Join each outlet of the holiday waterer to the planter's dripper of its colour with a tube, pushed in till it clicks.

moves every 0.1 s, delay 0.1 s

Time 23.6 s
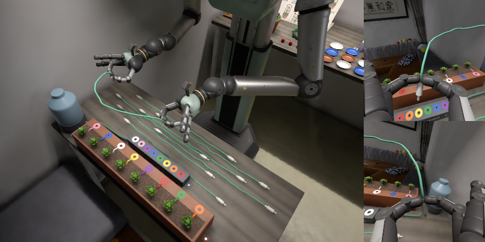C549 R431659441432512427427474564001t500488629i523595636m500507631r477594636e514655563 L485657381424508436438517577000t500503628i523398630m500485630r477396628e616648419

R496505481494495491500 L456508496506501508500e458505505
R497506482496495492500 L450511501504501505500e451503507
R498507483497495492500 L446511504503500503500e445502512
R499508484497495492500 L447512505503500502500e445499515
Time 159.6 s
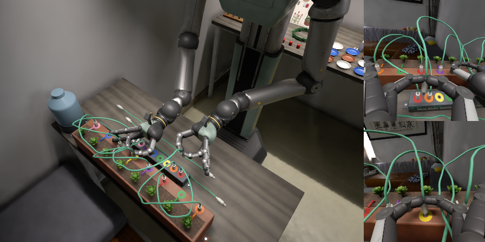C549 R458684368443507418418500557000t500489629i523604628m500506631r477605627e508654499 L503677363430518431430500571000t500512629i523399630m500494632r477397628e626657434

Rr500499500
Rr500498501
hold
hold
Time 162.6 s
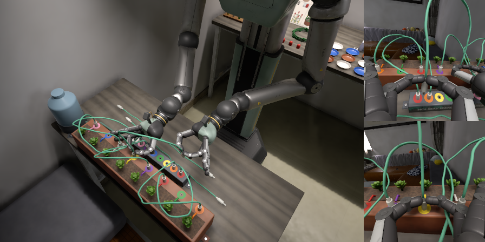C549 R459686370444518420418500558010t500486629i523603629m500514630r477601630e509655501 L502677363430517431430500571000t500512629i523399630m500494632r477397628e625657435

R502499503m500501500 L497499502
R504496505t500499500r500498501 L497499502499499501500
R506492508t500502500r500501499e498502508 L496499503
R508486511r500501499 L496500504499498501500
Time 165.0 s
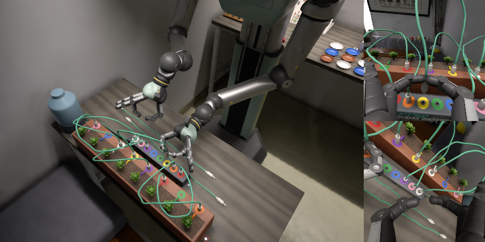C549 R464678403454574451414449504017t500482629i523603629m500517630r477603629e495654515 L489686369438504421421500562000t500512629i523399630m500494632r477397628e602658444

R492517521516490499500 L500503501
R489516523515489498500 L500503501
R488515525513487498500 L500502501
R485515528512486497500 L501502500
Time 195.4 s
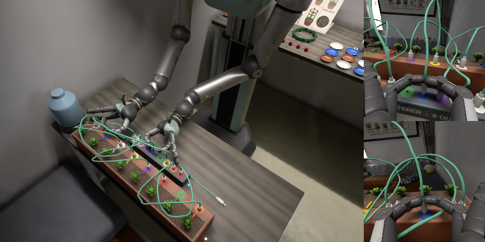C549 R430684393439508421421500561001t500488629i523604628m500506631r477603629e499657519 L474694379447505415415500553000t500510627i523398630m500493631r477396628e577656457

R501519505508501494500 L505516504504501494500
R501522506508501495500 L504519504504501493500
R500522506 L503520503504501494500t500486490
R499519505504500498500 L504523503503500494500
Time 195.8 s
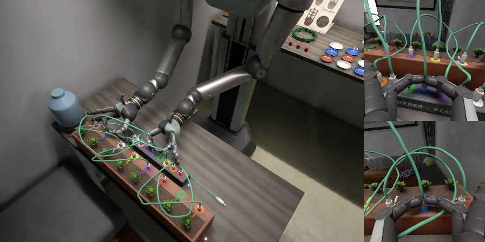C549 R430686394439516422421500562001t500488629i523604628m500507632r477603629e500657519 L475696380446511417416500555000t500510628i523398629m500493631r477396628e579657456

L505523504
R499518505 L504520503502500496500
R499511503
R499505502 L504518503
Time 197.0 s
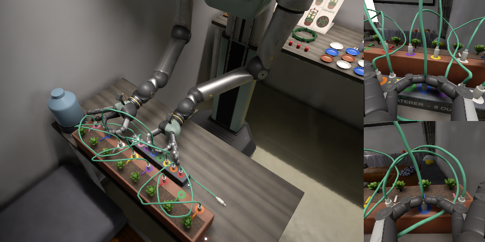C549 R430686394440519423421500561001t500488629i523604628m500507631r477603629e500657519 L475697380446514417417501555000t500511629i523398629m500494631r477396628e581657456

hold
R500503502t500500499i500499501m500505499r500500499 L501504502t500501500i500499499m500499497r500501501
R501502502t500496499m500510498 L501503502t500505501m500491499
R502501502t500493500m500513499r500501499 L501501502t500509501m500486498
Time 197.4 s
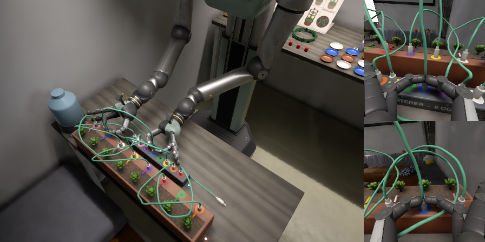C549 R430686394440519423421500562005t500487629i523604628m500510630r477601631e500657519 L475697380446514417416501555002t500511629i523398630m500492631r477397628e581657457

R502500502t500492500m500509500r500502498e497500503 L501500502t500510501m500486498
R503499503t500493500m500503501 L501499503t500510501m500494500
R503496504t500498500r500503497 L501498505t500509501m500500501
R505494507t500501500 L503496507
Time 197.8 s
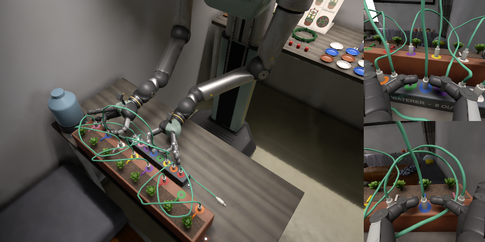C549 R431686395440520423421500562020t500480628i523603629m500518631r477600632e500657521 L476697381446515417416502555021t500520629i523398630m500481630r477397629e582658457

R507489509m500499500 L507493510t500501500
R509479511r500504496 L510488512500500499500t500497500
R510470512 L511483511500501497500t500496500m500501500e517502500
R512464515501500501500 L511482508500502493500e521502494
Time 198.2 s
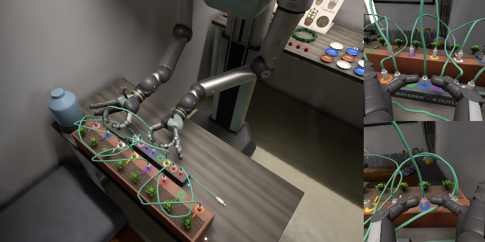C549 R434677399440520423421500562017t500482629i523603629m500517631r477600632e503658527 L479692385446516417417504555020t500520629i523398630m500483630r477397629e588659459

R514466517504499501500 L511484504500504488500
R514477517510498502500 L511485501500506484500
R511488516515498504500 L510486500501507483500
R510495515517497504500 L510486500501507482500
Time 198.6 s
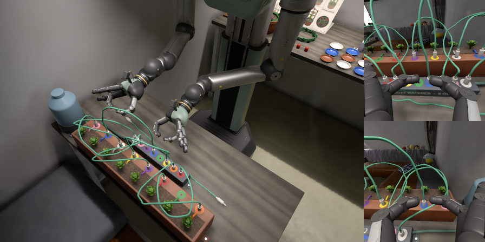C549 R439667406440528425420489559017t500482629i523603629m500517631r477600632e505659533 L483686386445529422424521562017t500519629i523398630m500483630r477397629e597659454

R510498515518497504500 L510486499501507482500
R509499515518497504500e495499501 L510486500501507482500
R510499515519497504500e494499497 L510487500501508482500
R509499515519497504500 L510492501501509483500
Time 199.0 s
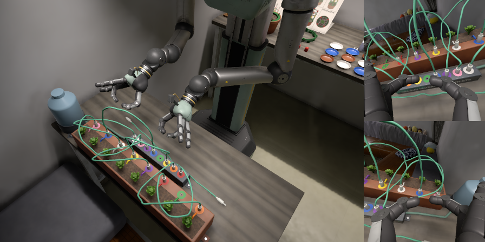C549 R443667412442542431419471551017t500482629i523603629m500517631r477600632e504659534 L487681386446543428437536569017t500519629i523398630m500484630r477397629e600658450

R508501515519497504500 L511496501501509483500
R503504517518494503500 L512498501502509483500
R499509519517492501500 L511499502502510484500
R494512520516491499500 L511500503502511484500
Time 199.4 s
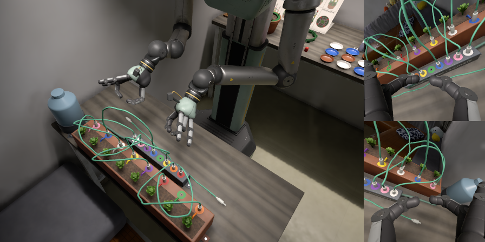C549 R445669420445559441417454531017t500482629i523603629m500517631r477600632e500659533 L492680387450560438461549578017t500519629i523398630m500484630r477397629e604657443

R492515521517490499500 L511500503502511484500
R491515521517489499500 L511500503502510484500
R492515520516489498500 L511501503503510484500
R492516520516489498500 L511501503503511484500
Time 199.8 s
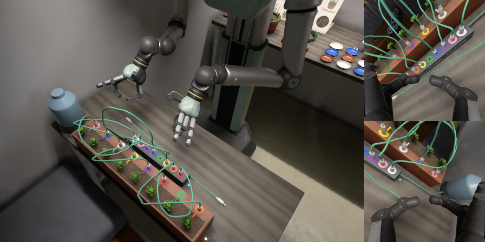C549 R442675428454572448413451509017t500482629i523603629m500517631r477600632e495658536 L497681388456572446484552584017t500519629i523398630m500484630r477397629e605655438

R493516521516489498500 L512502502503511484500
R492515521516489498500 L514506501503512485500
R492515522516489498500 L516511499504513487500
R490517529515488499500 L519516498505514487500
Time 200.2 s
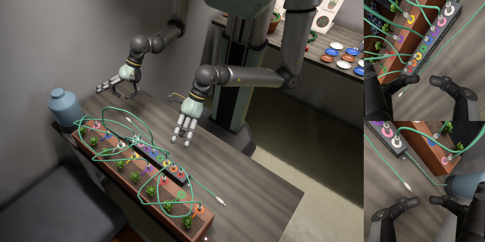C549 R438684438465585462413455479017t500482629i523603629m500517631r477600632e494658538 L503684388466585459514548587017t500519629i523398630m500484630r477397629e603657443

R488518536514487500500 L520519498505514488500
R488519542514486500500 L520520498505514488500
R486519544513486500500 L520520498505514488500
R486519543512486499500 L518519498505514488500
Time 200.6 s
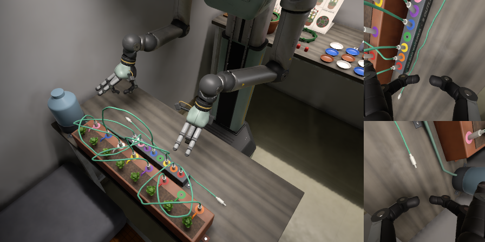C549 R432692455472592473420462454017t500482629i523603629m500517631r477600632e501659540 L512693388475593473540536584017t500519629i523398630m500484630r477397629e597659455

R488519539512486498500 L515519498505514488500
R491519527512486496500 L509519499506514489500
R494518513510487493500 L504518500506514491500
R496514505508490493500 L501514501504511493500
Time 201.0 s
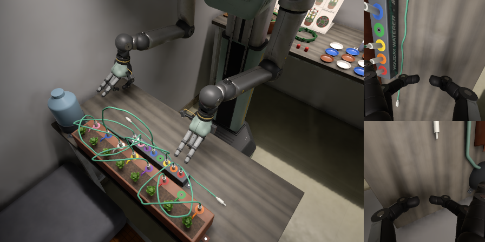C549 R428701467483597484430476432017t500482629i523603629m500517631r477600632e504659536 L516701387486598486562520576017t500519629i523398630m500484630r477397629e591659456

R499510501506493495500 L500508500502507496500
R500504500503496497500 L501504501501504498500
hold
hold
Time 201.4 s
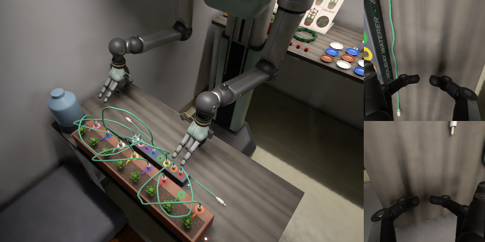C549 R428704467489599488434484426017t500482629i523603629m500517631r477600632e502659533 L516704387489599489568516571017t500519629i523398630m500484630r477397629e589658455

hold
L500499500 B500501500
B500508500
B500521500
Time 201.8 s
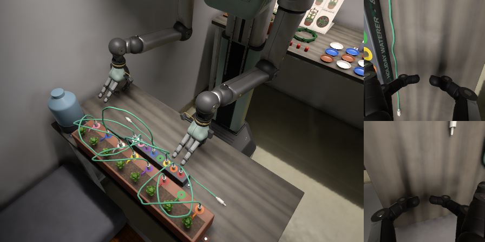C549 R428704467489599488434484427017t500482629i523603629m500517631r477600632e503659532 L517704387489599488568516571017t500519629i523398630m500484630r477397629e590658454

B500536500
B500549500
B500557500
B500560500
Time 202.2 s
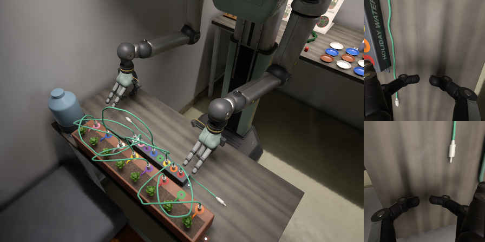C549 R444704454489599488434484426017t500482629i523603629m500517631r477600632e518659520 L532704374489599488568516571017t500519629i523398630m500484630r477397629e605658442

B500556500
B500551500
B500539500
B500526500
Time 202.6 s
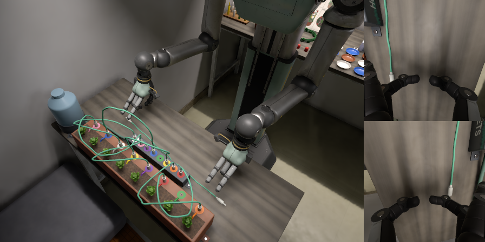C549 R462703440489599488434484427017t500482629i523603629m500517631r477600632e535659506 L550704360488599489568516571017t500519629i523398630m500484630r477397629e622658428

B500512500
R498501503
hold
hold
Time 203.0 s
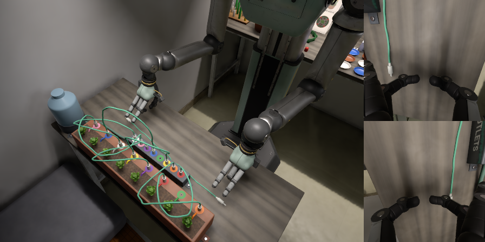C549 R463704439489599488434484427017t500482629i523603629m500517631r477600632e537659504 L551704359489599488568516571017t500519629i523398630m500484630r477397629e624658426

hold
hold
hold
hold
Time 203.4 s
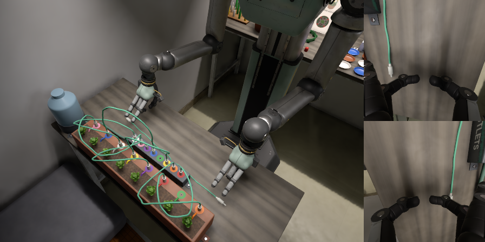C549 R463704438489599488434484427017t500482629i523603629m500517631r477600632e537659504 L551704358489599489568516571017t500519629i523398630m500484630r477397629e624658426

hold
R497501503501500499500 L498502499501500499500
R495503505502500498500 L496506497503500497500
R492508507504500497500 L495511494506500495500
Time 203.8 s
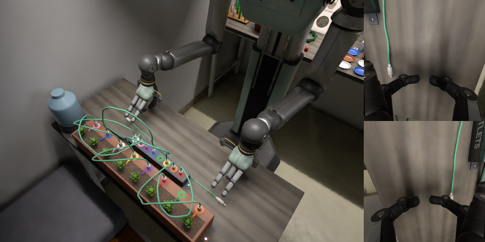C549 R462704439490599489434486426017t500482629i523603629m500517631r477600632e536659503 L550705358491599490568513572017t500519629i523398630m500484630r477397629e622658424

R491512508506500495500 L495516495508500493500
R492515507507500493500 L498516499508500492500
R495515506508500493500 L502514504507500493500
R502512508506500494500 L509509511505500495500
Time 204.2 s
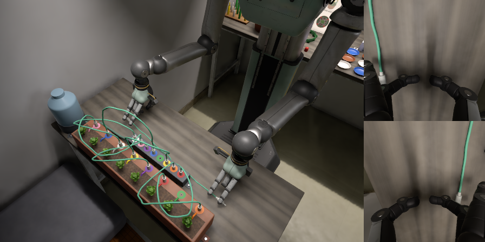C549 R459710442498600498433497425017t500482629i523603629m500517631r477600632e531658501 L549711357500600501569499572017t500519629i523398630m500484630r477397629e616656419

R507507510504500496500 L514504516
R509500510501500500500 L519501521500500500500
R507494507498500503500r500502498 L519498521499500501500
R498490498495500504500r500503497 L509491510497500503500r500502502
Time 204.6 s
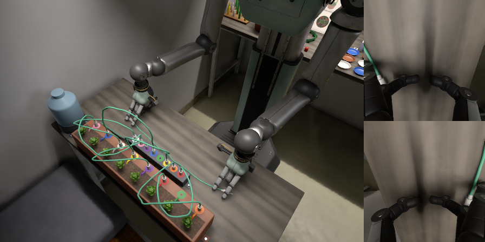C549 R461712446501600502433502425017t500482629i523603629m500517631r477601631e531658502 L556713365502600503569497572017t500519629i523398630m500484630r477397628e621658424

R488487487494500505500 L497488497495500505500r500501501
R478489476494500505500 L483488481494500506500
R472492470495500504500 L474489471494500505500
R472494471496500504500r500503497 L471492469495500504500
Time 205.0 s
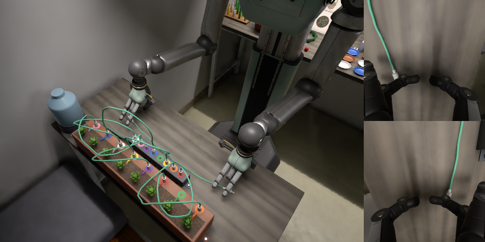C549 R453708437494600493434491426017t500482629i523603629m500517631r477601631e527657496 L550708358495600494569508572017t500518629i523398630m500484630r477397629e620657422

R477497476 L474496473497500504500
R486499485498500502500 L483498482498500503500
R493499492 L491499490
L497499496
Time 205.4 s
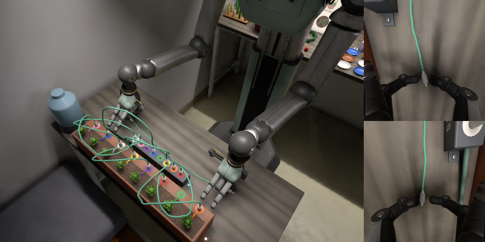C549 R445707429492599490434487426017t500482629i523603629m500517631r477601631e521655491 L541707349491599491568512572017t500518629i523398630m500484630r477397629e613655416

hold
R501499500
hold
hold
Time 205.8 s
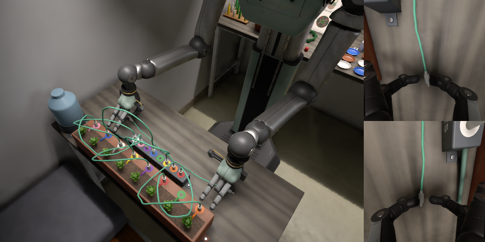C549 R445707429491599490434487426017t500482629i523603629m500517631r477601631e521655490 L541707349491599491568513572017t500518629i523398630m500484630r477397629e613655415

hold
hold
hold
hold
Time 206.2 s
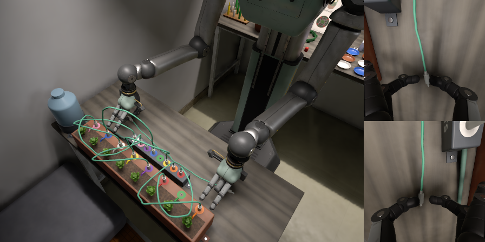C549 R445707429491599490434487426017t500482629i523603629m500517631r477601631e521655490 L541707349491599491568513572017t500518629i523398630m500484630r477397629e613655416

hold
hold
hold
hold
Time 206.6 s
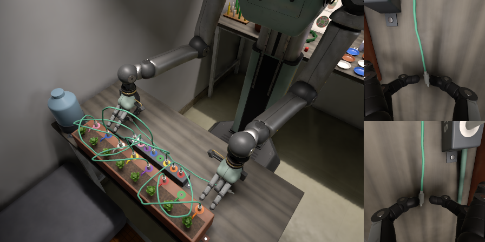C549 R445707429491599490434487426017t500482629i523603629m500517631r477601631e521655490 L541707349491599491568513572017t500518629i523398630m500484630r477397629e613655416

hold
hold
hold
hold
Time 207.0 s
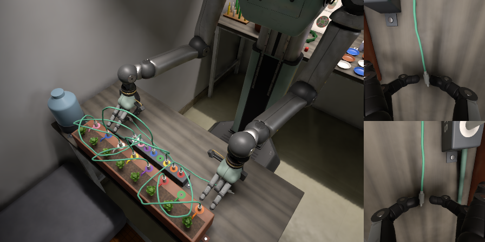C549 R445707429491599490434487426017t500482629i523603629m500517631r477601631e521655490 L541707349491599491568513572017t500518629i523398630m500484630r477397629e613655416

hold
R501504501500504500500 L500504500500493500500
R502509500500507500500 L500509500500486500500
R503513500500508500500 L500511500500483500500
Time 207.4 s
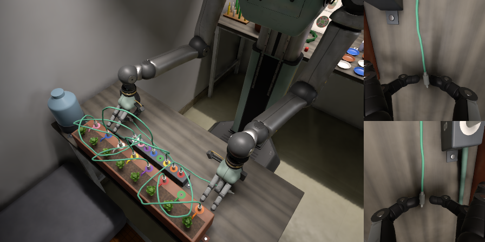C549 R446710429491599491430487430017t500482629i523603629m500517631r477601631e521655491 L541709349492599490561513579017t500518629i523398630m500484630r477397629e613655415

R503514500500507501500 L500511499500484500500
R503512500 L500511499499490500500
R501507500 L501510500
R501504501 L501506501500500501500
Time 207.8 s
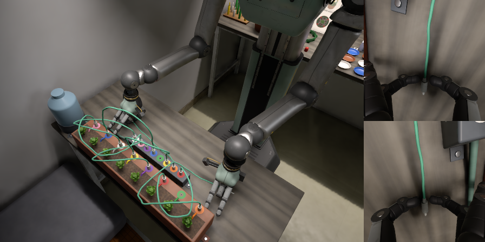C549 R446714428490599491426487434017t500483628i523603629m500517631r477601631e522655491 L541714348494599488548513587017t500518628i523398630m500484630r477397629e613654414

hold
Rt500498502
Rt500498503
Lt500502503
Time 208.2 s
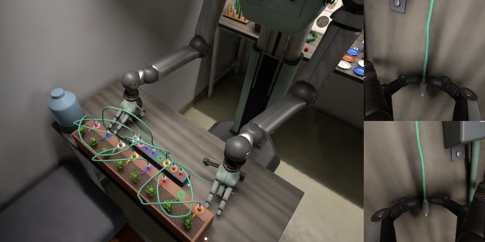C549 R446714429490599492426487434016t500483627i523603629m500517631r477601631e521655491 L541714348493599489548513587016t500517627i523398630m500484630r477397629e612654414

Rt500497504
Rt500499503m500498500r500502498 Lt500501503i500499499m500501500
Rt500503502m500495500 Lt500497502m500505500
R500503500
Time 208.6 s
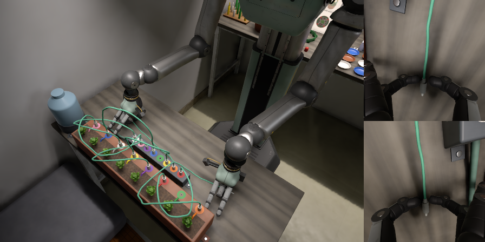C549 R446714429490599492426487434014t500484627i523603629m500515631r477600631e521655491 L541714348493599489548513587014t500517627i523398630m500485630r477397629e612654414

Rm500495500 Li500499499m500505500
Rt500502502m500495500 Lt500498502m500505500
Rt500502502m500495500 Lt500498501m500505500
Rm500495500 Lm500505500
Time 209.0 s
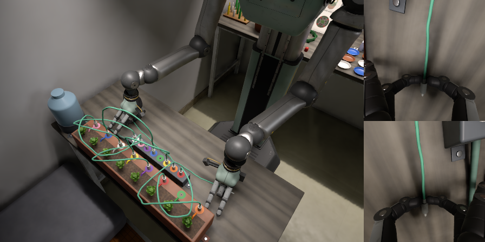C549 R446714429490599492426487434006t500487628i523603629m500510631r477600631e521655491 L541714348493599489548513587006t500513627i523399631m500490630r477397629e612654414

Rt500498501m500499499 Lt500498501m500505500
Rt500506497i500498502m500487492r500501499 Lt500498500i500499499m500506497r500501501
Rt500514491i500495504m500476481r500498502 Lt500490495i500501501m500518487r500505505
Rt500519488i500492507m500470474r500495504 Lt500483489i500504504m500527476r500506505
